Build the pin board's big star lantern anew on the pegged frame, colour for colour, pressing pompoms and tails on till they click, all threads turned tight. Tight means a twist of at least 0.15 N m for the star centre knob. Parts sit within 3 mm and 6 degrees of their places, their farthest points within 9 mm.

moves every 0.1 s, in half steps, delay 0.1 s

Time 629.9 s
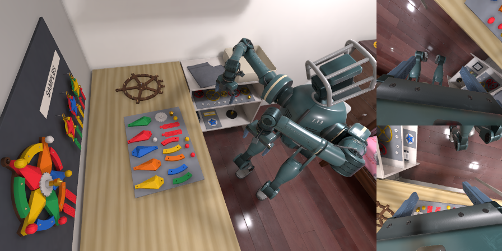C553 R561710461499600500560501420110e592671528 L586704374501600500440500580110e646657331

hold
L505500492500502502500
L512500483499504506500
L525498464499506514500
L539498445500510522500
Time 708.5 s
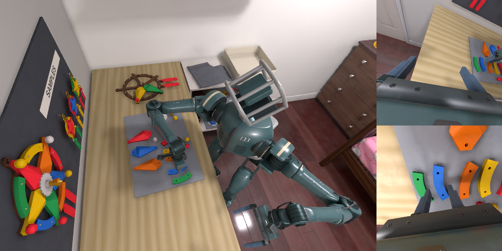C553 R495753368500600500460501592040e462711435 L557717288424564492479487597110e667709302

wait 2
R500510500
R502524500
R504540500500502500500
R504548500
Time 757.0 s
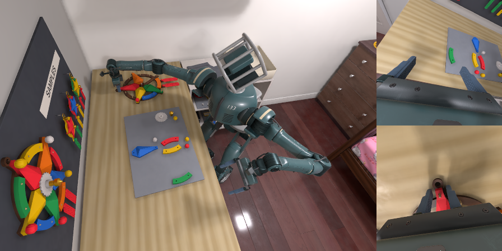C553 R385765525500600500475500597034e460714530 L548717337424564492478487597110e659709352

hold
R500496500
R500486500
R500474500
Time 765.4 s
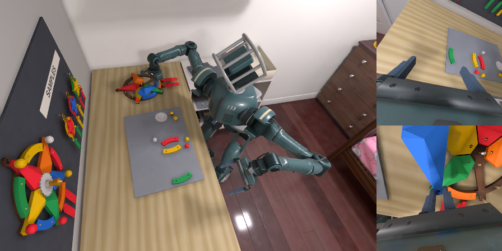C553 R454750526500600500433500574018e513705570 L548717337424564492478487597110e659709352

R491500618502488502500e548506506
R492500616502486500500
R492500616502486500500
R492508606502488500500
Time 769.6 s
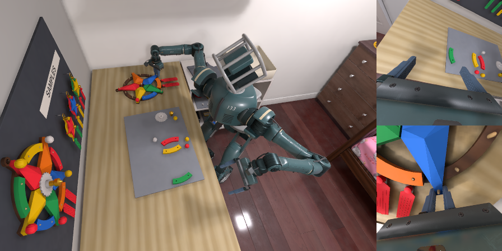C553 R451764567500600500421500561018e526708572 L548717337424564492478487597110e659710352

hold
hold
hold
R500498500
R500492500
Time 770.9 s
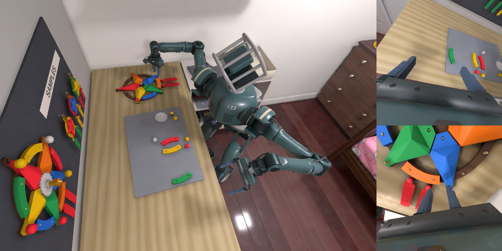C553 R453749554499600500421499561037e526704572 L548717337424564492478487597110e659709352

R515500383498500498500e468502497
R516500385e460504496
R517500383e450500493
R517500383e441500491
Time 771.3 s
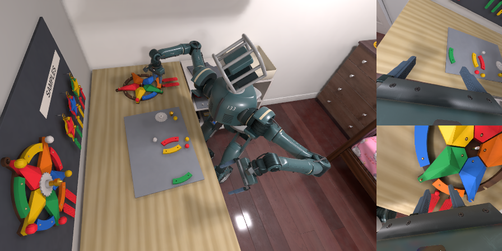C553 R457749531500600501421500561044e521704571 L548717337424564492478487597110e659710352

R516500385e427502483
R516500385
R516500385
R517500383
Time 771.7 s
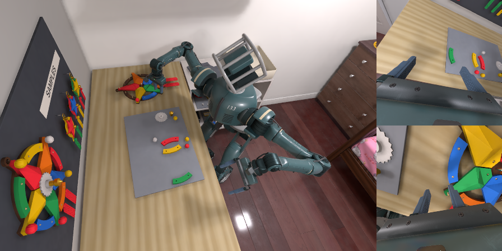C553 R460749507500600501421499561044e506705568 L548717337424564492478487597110e659710352

R516500385
R516502385
R516502385
R516502389
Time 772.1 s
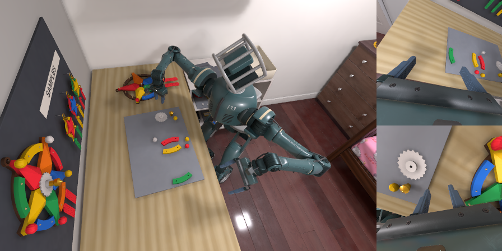C553 R464749483500600500421500561044e484706557 L548717337424564492478487597110e659710352

R515506401
R513514421
R508522453
R502522480
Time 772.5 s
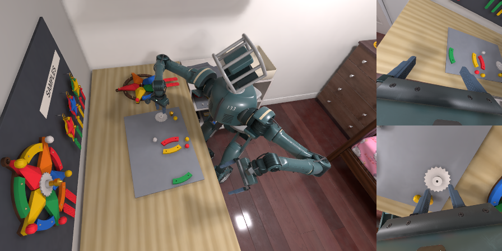C553 R467751464500600500421500561044e466711540 L548717337424564492478487597110e659710352

R500514496500500498500
hold
R500500500500500500500
hold
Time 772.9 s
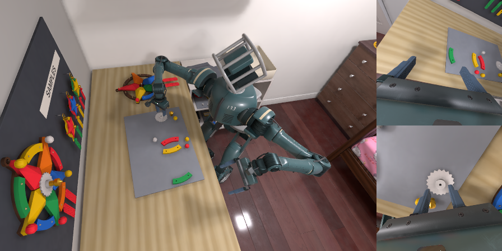C553 R467754463500600500421500561044e465713537 L548717337424564492478487597110e659710352

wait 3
R500508500
R498520502
R498532504
R498540504
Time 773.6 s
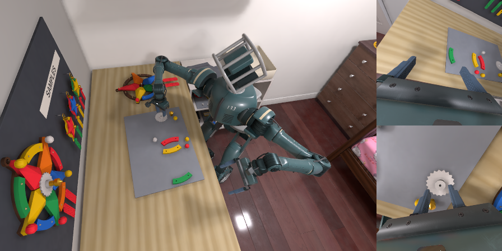C553 R467755463500600500421500561044e465713538 L548717337424564492478487597110e659710352

R498536502
R498528500
R500516500
R500510500
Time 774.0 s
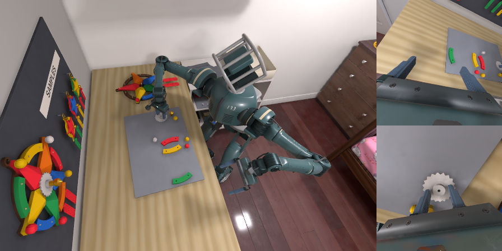C553 R466762464500600500421500562044e466714539 L548717337424564492478487597110e659710352

hold
hold
hold
R500502500500500500481
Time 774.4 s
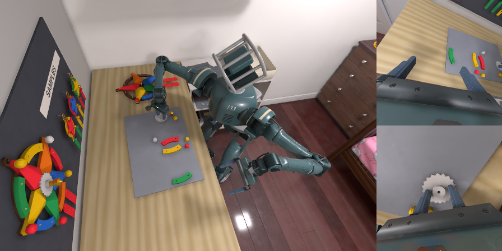C553 R466763463500600500421500562044e466714539 L548717337424564492478487597110e659710352

hold
hold
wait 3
R500496500
R500482500
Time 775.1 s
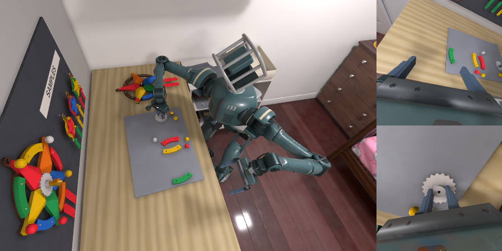C553 R466763463500600500421500562029e466714539 L548717337424564492478487597110e659710352

R500458500
R498432504
R486430525
R467448557
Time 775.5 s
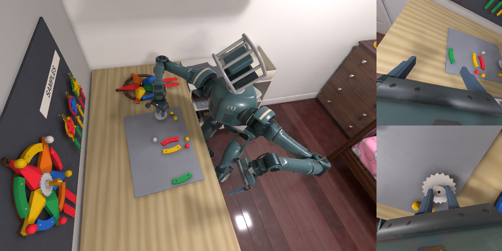C553 R466756464500600500421500562029e466713539 L548717337424564492478487597110e659710352

R450472586500502500500
R443490599
R442498603e572482569
R442500603e565492554
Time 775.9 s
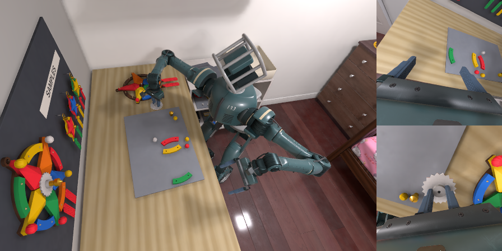C553 R457748479500600500422500562029e476708551 L548717337424564492478487597110e659710352

R440500603
R442502603500502500500
R442502605
R442500603
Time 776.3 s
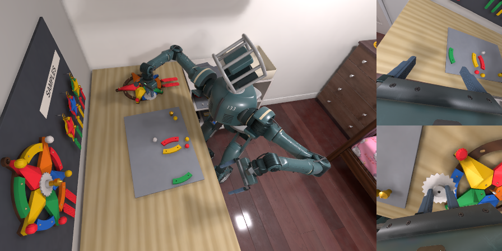C553 R445748500500600499422501563029e489706561 L548717337424564492478487597110e659710352

R442500603502500502500
R442500603e513502507
R445504597
R450508588
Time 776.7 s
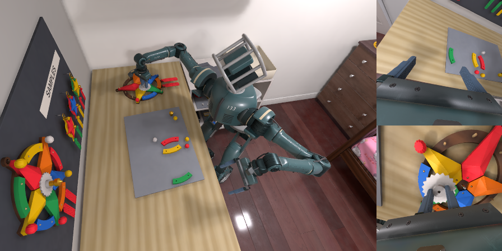C553 R433748522500600499422501563029e495705564 L548717337424564492478487597110e659710352

R464516565502500500500
R479524536
R491522513
R498512502
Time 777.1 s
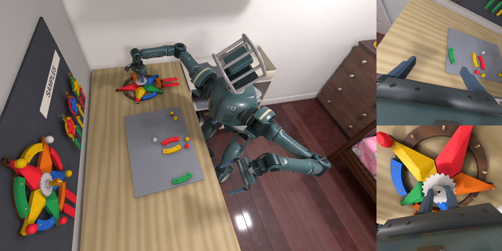C553 R425751535501600500422501563029e495705563 L548717337424564492478487597110e659710352

hold
hold
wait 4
R500502500500502500500
R500504500500504500500
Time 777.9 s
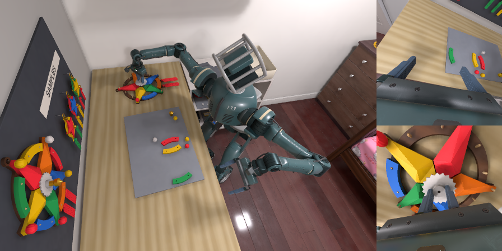C553 R425753536500600500422500563029e495705564 L548717337424564492478487597110e659710352

R502508500500504500500
R502508500500504500500
R502508500500504500500
R502508500
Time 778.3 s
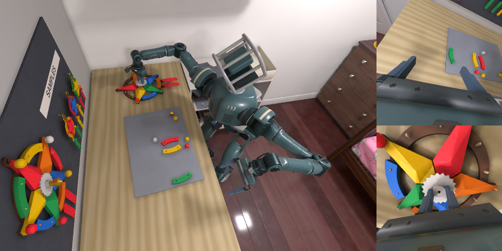C553 R425754536500600500424500565029e495704564 L548717337424564492478487597110e659710352

R502510500
R500510500
R500510500
R500510500
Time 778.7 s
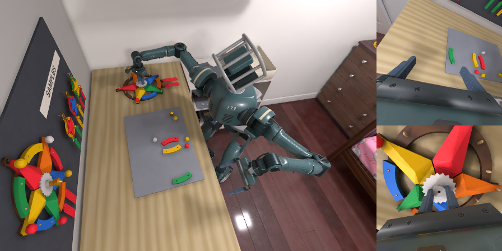C553 R425756536500600500425500566029e495704564 L548717337424564492478487597110e659710352

R500512500
R500512500
R500512500
R500510500
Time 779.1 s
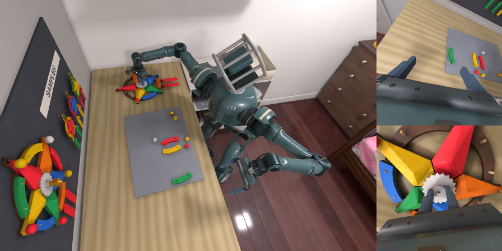C553 R425758536500600500425500566029e495704564 L548717337424564492478487597110e659710352

R500510500
R500510500
R500508500
hold
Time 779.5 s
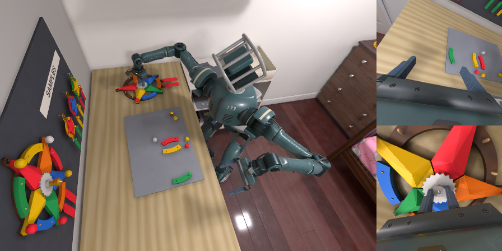C553 R425761535500600500425501566029e495704564 L548717337424564492478487597110e659710352

hold
R500502500500500500510
R500500500500500500509
hold
